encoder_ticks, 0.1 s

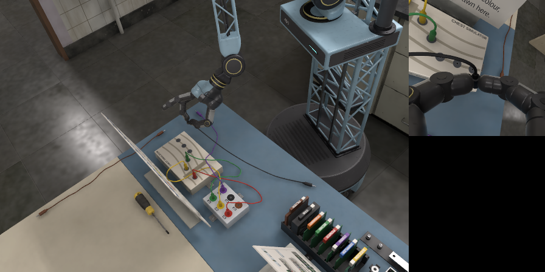R joints 6 42 28 134 30 -46 25, 689 155 145, 72 4 -69, 46 -77 44, 4, tips 0 -16 158, 30 95 176, 0 11 160, -30 99 175. Torso joints 578. Base. Camera 817 1086 1157, -12 -63 -77, -93 34 -13
2118,2525,2363,3568,2386,1530,2337,4,0,-16,158,30,95,176,0,11,160,-30,99,175,578,0,0,2048

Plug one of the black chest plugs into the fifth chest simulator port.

2182,2563,2408,3560,2303,1502,2439,0,0,-3,150,30,95,176,0,-10,146,-30,99,175,578,0,0,2048
